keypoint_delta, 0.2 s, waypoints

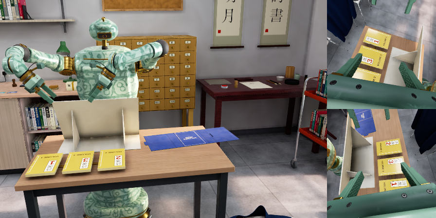R -519 332 1236, 63 76 15, 23 0 -97, 91. L -349 340 1279, -62 77 -15, -23 0 97, 91. Base. Camera 672, 0 30 95, 100 1 0

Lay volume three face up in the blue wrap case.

R500500500 L500500500 B516513489
